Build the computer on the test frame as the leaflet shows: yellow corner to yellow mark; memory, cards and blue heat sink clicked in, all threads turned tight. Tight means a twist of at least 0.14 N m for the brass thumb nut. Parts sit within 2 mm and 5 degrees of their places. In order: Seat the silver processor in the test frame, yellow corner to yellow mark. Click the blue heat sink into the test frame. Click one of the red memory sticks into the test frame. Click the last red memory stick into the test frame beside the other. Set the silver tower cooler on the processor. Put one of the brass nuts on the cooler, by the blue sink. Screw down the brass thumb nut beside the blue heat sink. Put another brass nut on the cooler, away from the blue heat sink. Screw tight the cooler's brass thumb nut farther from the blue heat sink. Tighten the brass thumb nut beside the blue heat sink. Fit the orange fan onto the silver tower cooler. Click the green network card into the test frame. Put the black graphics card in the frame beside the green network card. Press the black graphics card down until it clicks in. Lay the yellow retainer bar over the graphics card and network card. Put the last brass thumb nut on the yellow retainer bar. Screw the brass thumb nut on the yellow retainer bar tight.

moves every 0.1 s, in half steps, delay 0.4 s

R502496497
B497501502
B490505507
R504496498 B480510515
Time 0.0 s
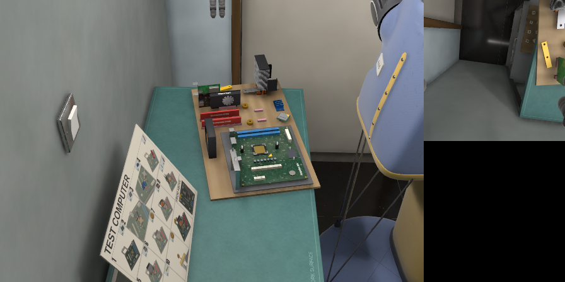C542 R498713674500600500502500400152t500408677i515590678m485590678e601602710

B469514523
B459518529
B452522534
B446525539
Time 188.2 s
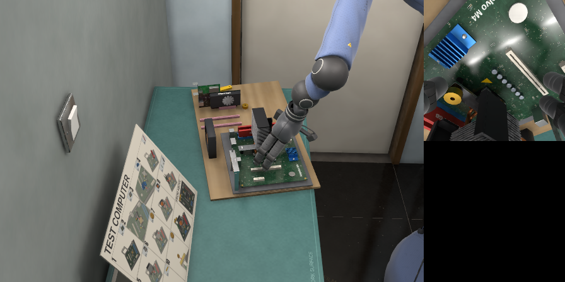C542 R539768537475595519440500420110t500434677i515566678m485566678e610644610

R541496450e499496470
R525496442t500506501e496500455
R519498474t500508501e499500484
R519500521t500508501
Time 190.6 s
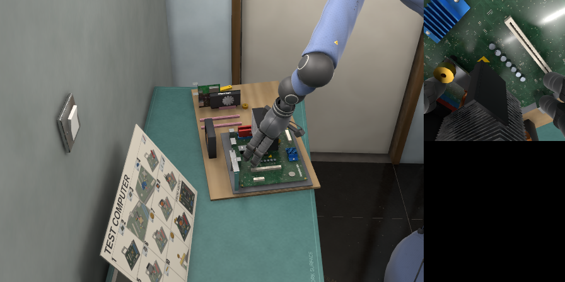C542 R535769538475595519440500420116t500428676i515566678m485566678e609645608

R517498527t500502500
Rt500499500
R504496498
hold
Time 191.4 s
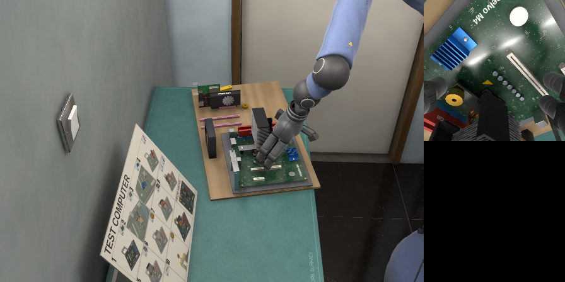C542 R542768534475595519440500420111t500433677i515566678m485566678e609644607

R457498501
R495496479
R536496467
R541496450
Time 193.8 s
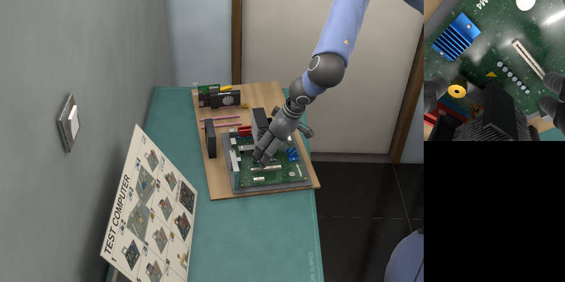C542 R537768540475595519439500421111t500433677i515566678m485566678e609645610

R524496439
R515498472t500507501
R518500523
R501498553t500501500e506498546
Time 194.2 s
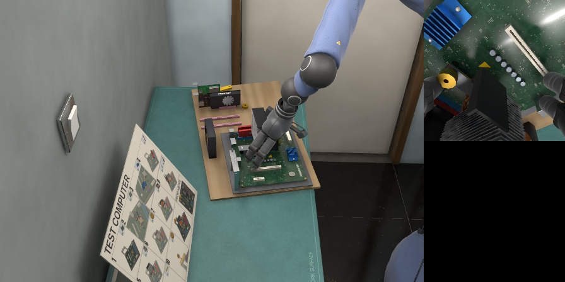C542 R538769536475595519439500420116t500428676i515566678m485566678e609645606

R477496552t500499500
R459496527
R457498501
R496500482
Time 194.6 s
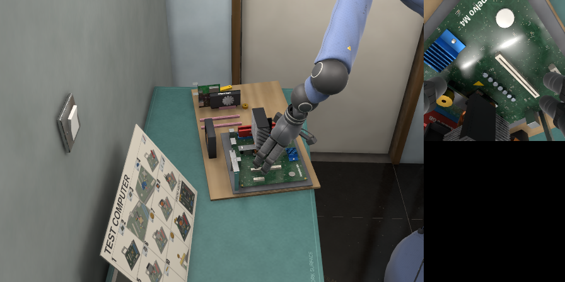C542 R541769534475595519439500421110t500433677i515566678m485566678e609644608

R538498468e502494484
R542496449e502494467
R524496439
R517498473t500507501
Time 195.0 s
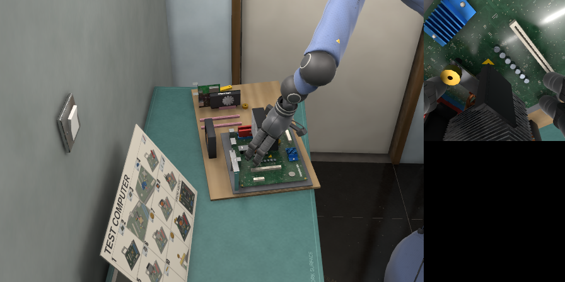C542 R533768539476595519439500421112t500432677i515566678m485566678e608646609

R522498518
R518496530t500501500
hold
Rt500499500
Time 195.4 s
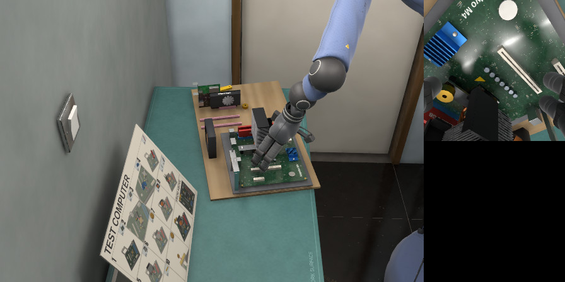C542 R539768530475595519439500421113t500430677i515566678m485566678e609645603

hold
R504494498t500503500i500495500m500496500
R515476503t500512500i500487500m500489500
R525452503m500488500e522472511
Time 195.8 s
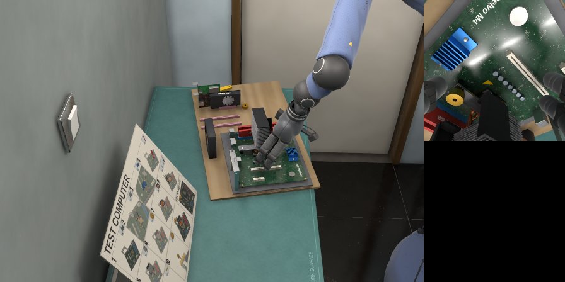C542 R542768534475595519439500421111t500433677i515566678m485566678e609644607

R522420501t500509500i500488500m500488500e534458507
R511396495t500504500i500488500m500488500e539454501
R502386497t500503500i500488500m500488500e541454498
R501390506t500505500i500488500m500488500e556442491
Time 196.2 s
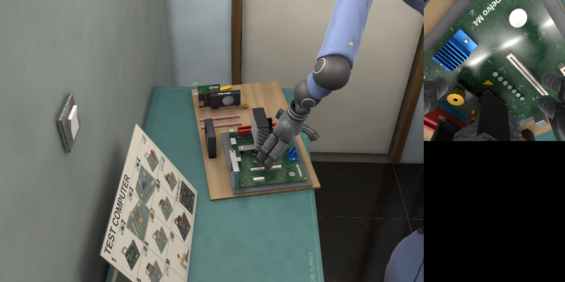C542 R543767534475595519439500421103t500436677i515561678m485563678e610643608

R504410532498494496500t500508500i500488500m500488500e564440514
R509436563496490495500t500511500i500488500m500488500e552460555
R511480587493488493500t500512500i500488500m500488500e528492591
R511518597494486491500t500512500i500488500m500488500e512516607
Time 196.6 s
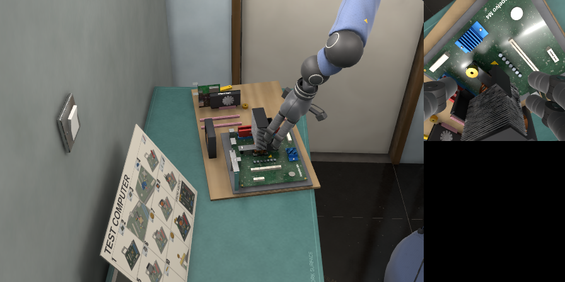C542 R545747534475595519439500421079t500445677i515546678m485548678e619633609

R510540599494484491500t500512500i500495500m500489500e497538616
R510546596494484491500t500513500i500495500m500494500e497546614
R502546593494484491500t500509500i500499500m500499500
R492546590495484489500t500503499i500495499m500496499
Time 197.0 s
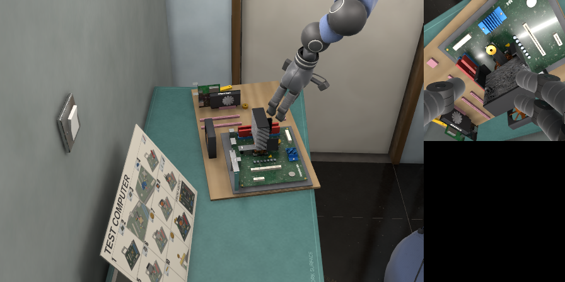C542 R547735549478597514445499416051t500458677i515531678m485532678e631625625

R474548587495484489500t500504500i500498500m500499500
R458548583495486489500t500503499m500498499e488542548
R446548579495486489500t500507498i500497499m500496499e478544534
R440544573497484490500t500501500i500499500m500499500e467552528
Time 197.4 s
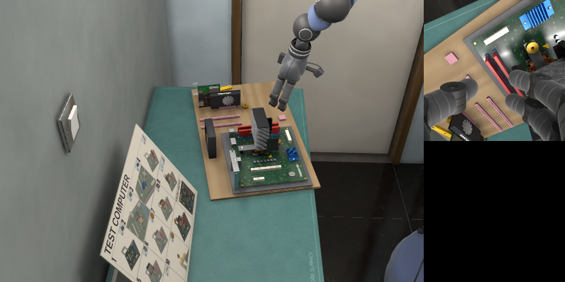C542 R548745570483598507456498410031t500471677i515525678m485525678e631634647

R437546570497484490500t500504499i500497499m500497499e462558522
R436544568497486493500t500499500i500500501m500501500e456570520
R444540561499488494500t500499501i500501501m500502501e461564514
R455534549499490494500e467544501
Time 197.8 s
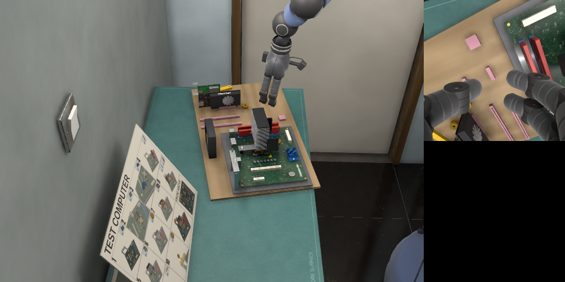C542 R540754586490599502465498406025t500475676i515523678m485522677e629641655

R469526532500494497500e476526495
R483518520500496500500i500501500m500501500
R496510509
R500502503
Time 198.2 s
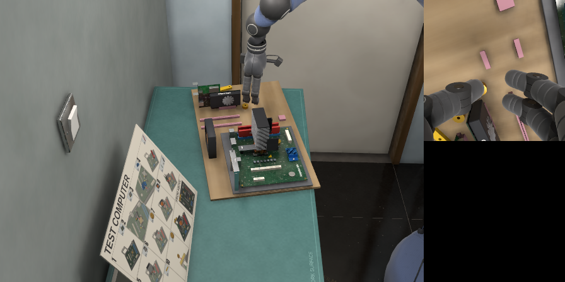C542 R526764600497600498475498403023t500476676i515522678m485521677e621654659

hold
hold
R500516497
R498536499
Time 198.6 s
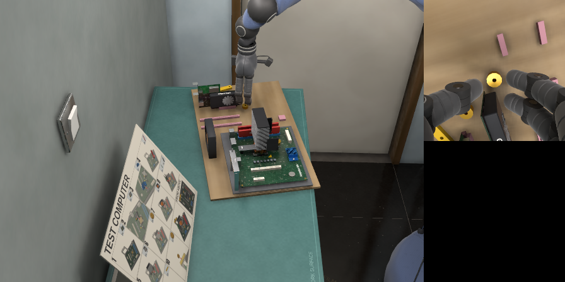C542 R522769606499600497479497402025t500475677i515523678m485523678e619657659

R500540500
R501528498500500500500
R504512498
R502502497500500500500
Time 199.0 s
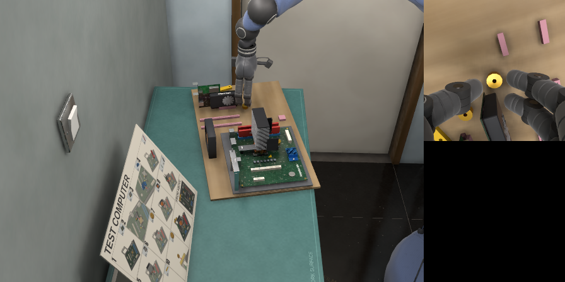C542 R521773606499600498478498402026t500475677i515523678m485523678e617659659

hold
hold
Rt500504500i500495500m500496500
Rt500505500m500495500
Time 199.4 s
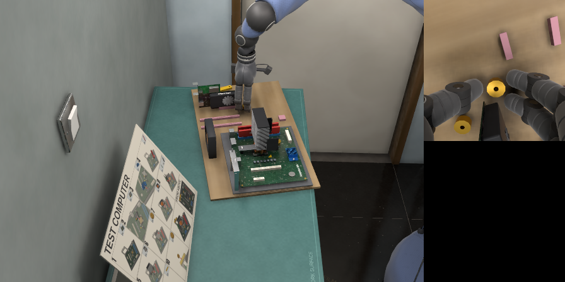C542 R522777606499600498478498402025t500475677i515523678m485523678e616661660

Rt500505500i500495500m500495500
Rt500505500i500494500m500495500
Rt500505500i500495500m500495500
Rt500505500i500494500m500495500
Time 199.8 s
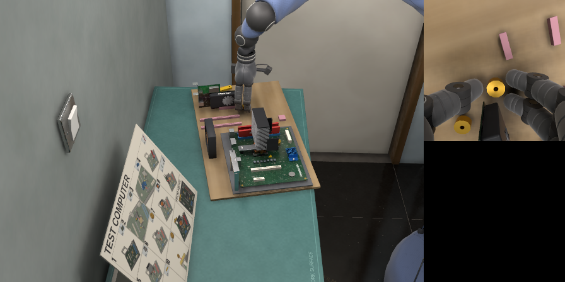C542 R521777606499600498478498402021t500477677i515520678m485520678e616662660

Rt500506500i500494500m500495500
Rt500501499i500498499m500499499
Rt500505498i500496498m500497498
Rt500508496i500494496m500494497
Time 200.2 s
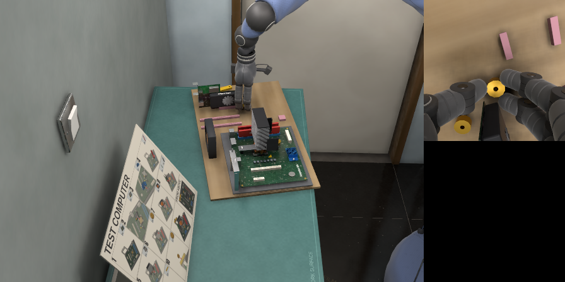C542 R521777606499600498478498402012t500481677i515515679m485515678e616661659

Rt500511496i500492497m500493498
Rm500493498
hold
Ri500492497
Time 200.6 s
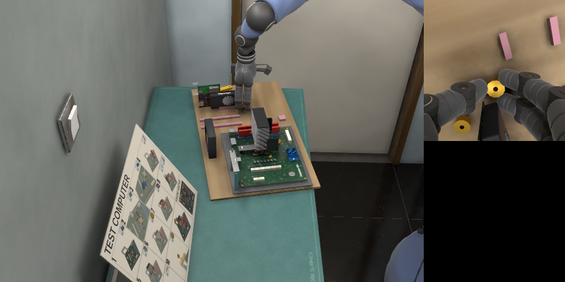C542 R521777606499600498478498402010t500481676i515514678m485514678e616662659

hold
hold
R503474492
R502446484e506476482
R501416471500496500500e509458467
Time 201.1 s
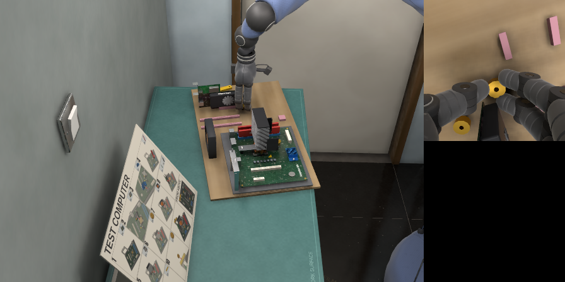C542 R521777606499600498478498402008t500483676i515514678m485513678e616662660

R500404463500488500500e506454457
R492416457500470500500e499460447
R483442456500454500500e490470439
R478470459500444500500e483480438
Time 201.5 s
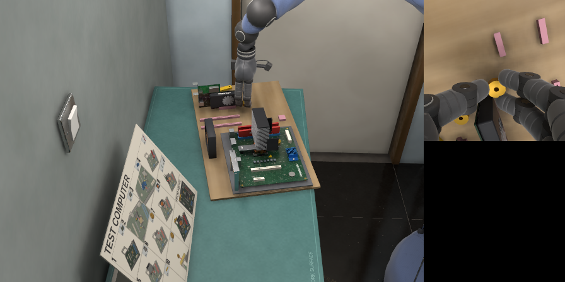C542 R521768603499600498480497402008t500483676i515514678m485513678e618656657

R475486462502438501500e481490444
R479498465502436501500e473512459
R479502465500436500500e471518462
R477502466500436500500
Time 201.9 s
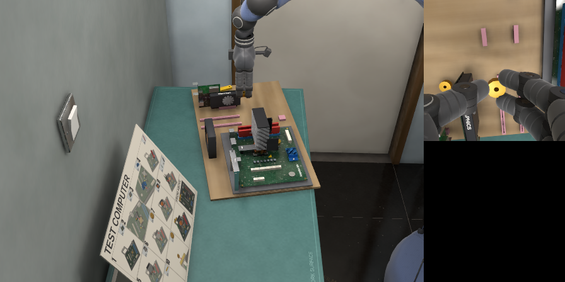C542 R518755594500600497510497400008t500483676i515514678m485513678e618648645

R477500464499436502500e473514459
R478500462499436502500e475516460
R477502466499436502500e472520460
R477500466499438502500e472520457
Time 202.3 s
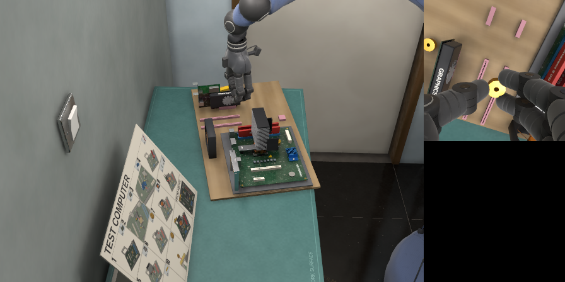C542 R513756588501600498549498413008t500483676i515514678m485513678e614649638

R477502466500438500500e476516451
R481502464500436500500e477514449
R484502464500434503500e478516455
R491502464499436502500e483512458
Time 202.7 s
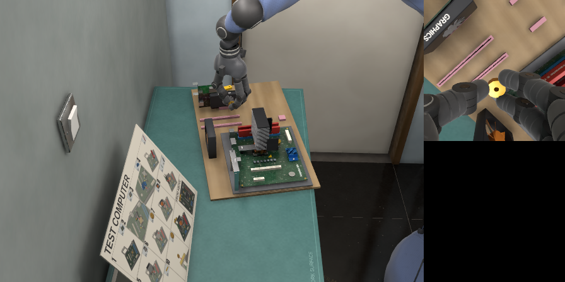C542 R508756581502600498584497445008t500483676i515514678m485513678e610650629

R499502464500436500500e484514464
R505500462499434502500e488506469
R511502461499434502500e491506479
R516500460500436500500e492506480
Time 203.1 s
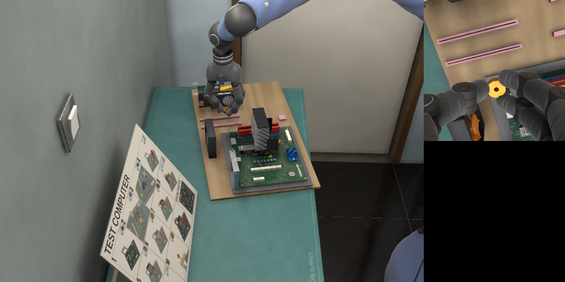C542 R504758573503600498600497495008t500483676i515514678m485513678e605653618

R519500460500438500500e495502476
R521502461498436499500e494504481
R521502461498436499500e497502480
R520502462500436500500e498498476
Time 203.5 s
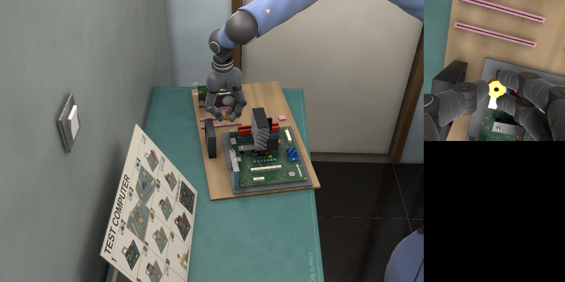C542 R505759565503600500590497543008t500483676i515514678m485513678e604653613

R521502461500436500500e495502479
R521502461498436499500e495502479
R520502462498436499500e494504481
R520500462500438500500e496504482
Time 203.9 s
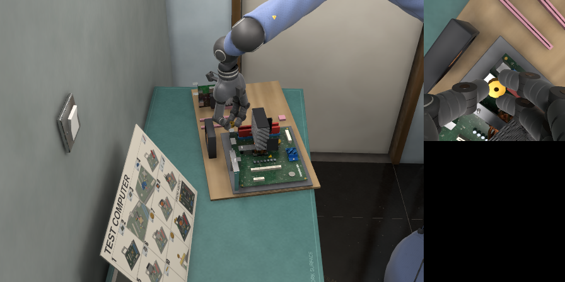C542 R509759558504600501566497575008t500483676i515514678m485513678e605652610

R520502462500438500500e499500477
R517506466500444500500e498500479
R515508472500454500500e490512490
R511514481500470500500e487520498
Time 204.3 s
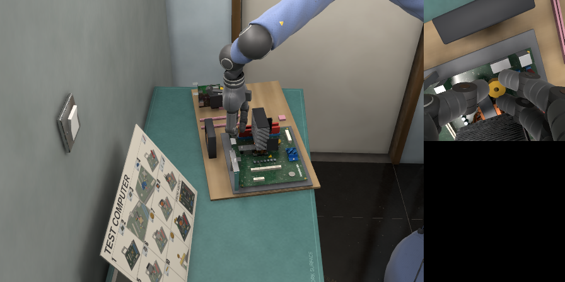C542 R513760550503600502523497597008t500483676i515514678m485513678e605650607

R507518490500482500500e488518499
R504512495
hold
hold
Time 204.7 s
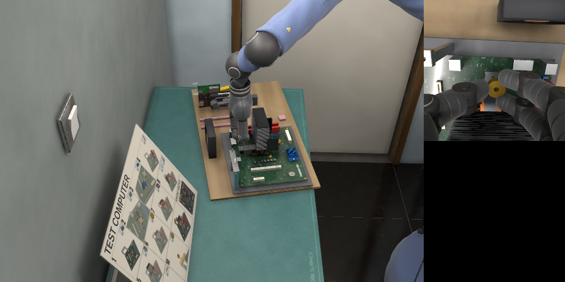C542 R516763544502600504484497599008t500483676i515514678m485513678e605651604

hold
R502496497
hold
R503500500500498500500
R503504500501498498500
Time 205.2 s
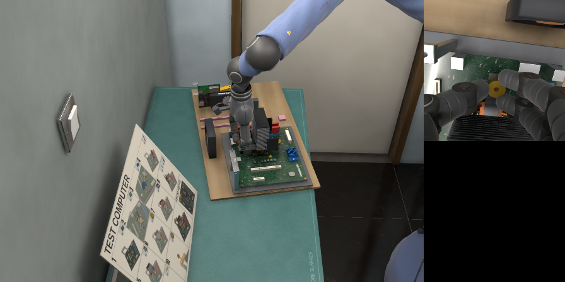C542 R516765543502600503481497598008t500483676i515514678m485513678e604651604

R503508500
R502510497
R503508500t500508497i500491496m500493497
R503504500
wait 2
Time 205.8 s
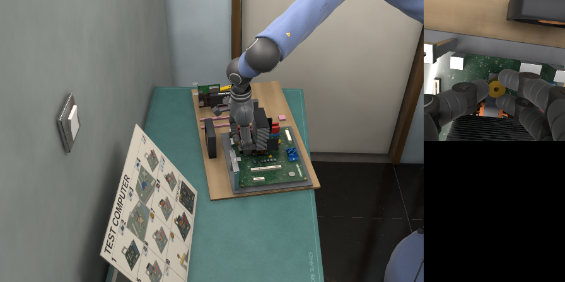C542 R516766543503600504480497598008t500483676i515514678m485513678e604652604

Rt500505498i500495498m500496498
Rt500501500i500499500m500499500
Rt500499500i500501500m500501500
Rt500498500i500502500m500502500
Rt500497500i500503500m500504500
Rt500495500i500507500m500507500
Rt500492500i500511500m500511500
R501498498t500495500i500509500m500508500
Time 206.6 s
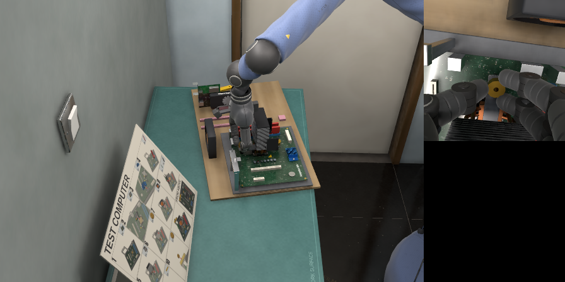C542 R517767543503600504480497598011t500481677i515515678m485514678e603653604

Rt500497500i500505500
hold
hold
hold
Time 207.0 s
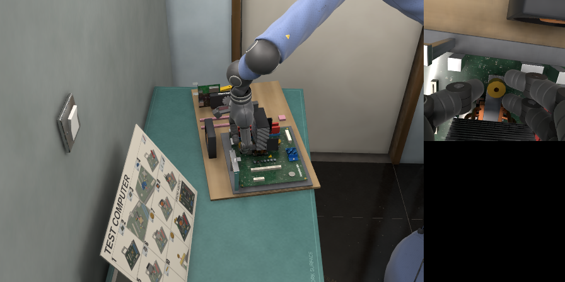C542 R517768543503600504480497598025t500475677i515523678m485522678e603653604

R502492497t500494500i500506500m500506500
R502486497t500486500i500514500m500515500
R501478498t500478500i500521500m500522500
R499474504t500474500i500526500m500526500
R495474514t500473500i500527500m500527500
R490478520500500497500t500476500i500525500m500525500
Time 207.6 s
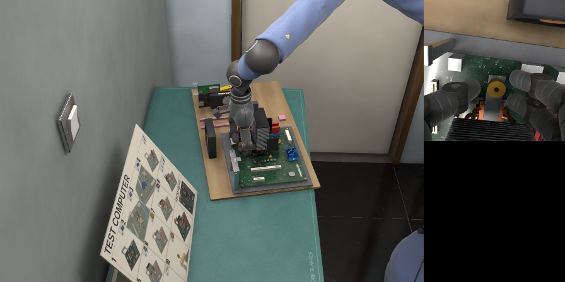C542 R517767543503600504480497598040t500468677i515531678m485530678e603652604

R486486527499500494500
R485494528499500494500
R486500527498500496500
R487502525498500496500
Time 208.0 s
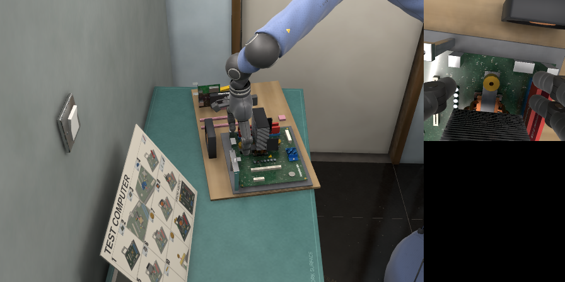C542 R515762546503600504480497598103t500436677i515562679m485562679e605650604

R492508519
R493514513
R497516508500500500500
R499514504
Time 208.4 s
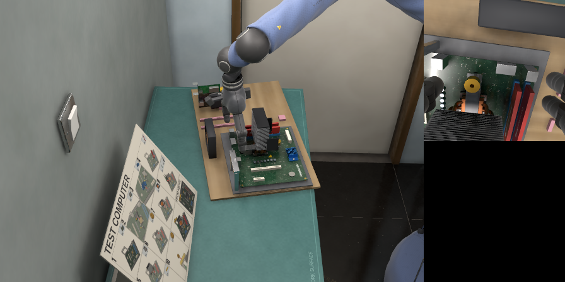C542 R512762552507600502480500598119t500429677i515570678m485570678e604652604

R502512501
R501510498
R502508497
R501504498
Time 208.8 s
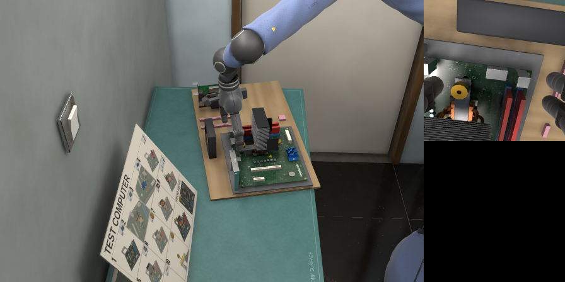C542 R511765554508600501480500598119t500429677i515570678m485570678e602654605

R503500500
hold
hold
hold
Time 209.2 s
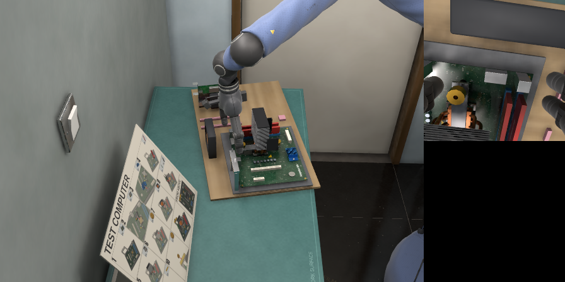C542 R510768554508600502480500598119t500429677i515570678m485570678e602655606

R528498505
R553498516
R547496534500500500500
R522496538
R489498509
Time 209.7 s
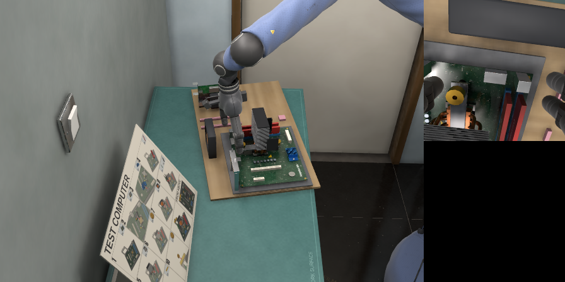C542 R511768555508600502480500598119t500429677i515570678m485570678e602655606

R463498476
R445498477
R441496497
R477498494
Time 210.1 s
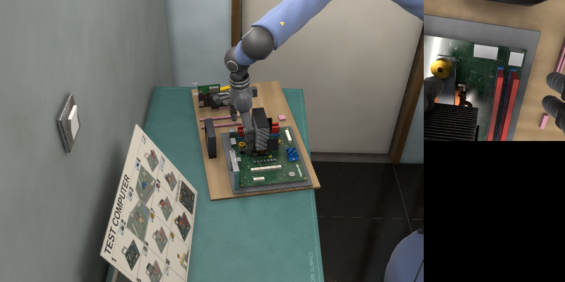C542 R518768561507600502480500598119t500429677i515570678m485570678e605652616

R518496476t500505501
R548494481t500501500
R558496502
R545498530
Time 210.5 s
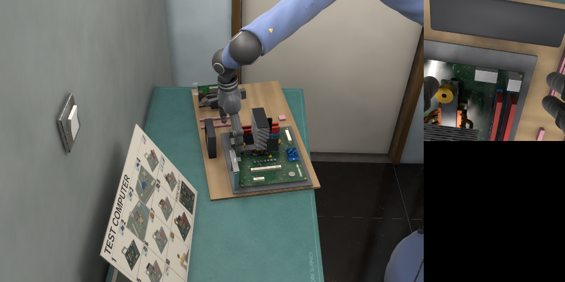C542 R508768558509600502479500598121t500426677i515570678m485570678e601656606

R519498538
R489498509
R463498476
R445498477
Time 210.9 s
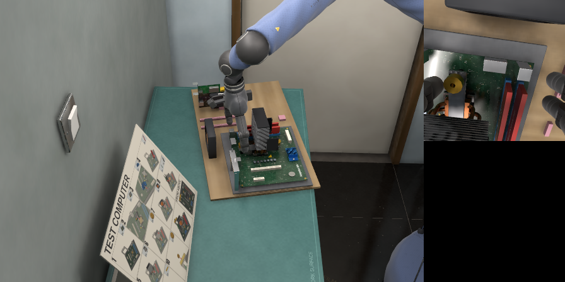C542 R516768556508600502480500598119t500429677i515570678m485570678e604653612

R442496498
R477498494t500505501
R518496476t500505501
R548494481t500501500
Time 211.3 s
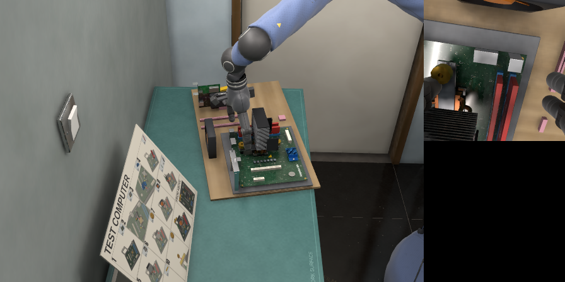C542 R515768558508600501479500598123t500425676i515570678m485570678e603653612

R559496503
R545498530
R519498538t500499500
R487498508
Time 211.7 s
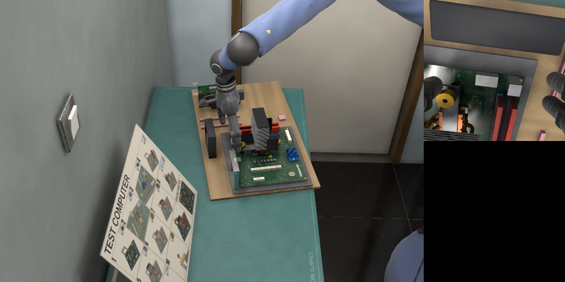C542 R510768556508600502480500598119t500429677i515570678m485570678e602655606

R463498476
R446498479
R442498498
R476498492t500505501
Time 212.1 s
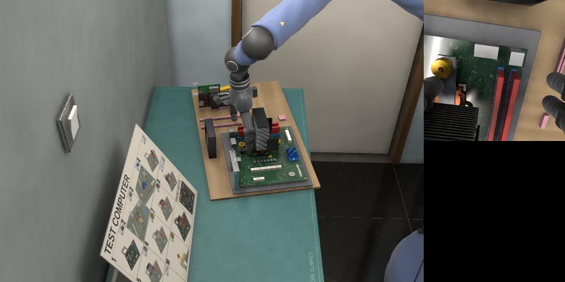C542 R518768561507600502480500598119t500428677i515570678m485570678e605652617

R518498476t500506501
R548494481t500502500
R559494503t500500499
R543498529t500499500
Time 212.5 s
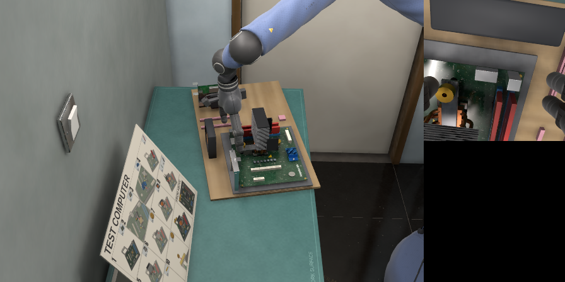C542 R508768558509600502479500598122t500426676i515570678m485570678e601656606

R519500538t500499500
R487498511
R462496478
R446498479
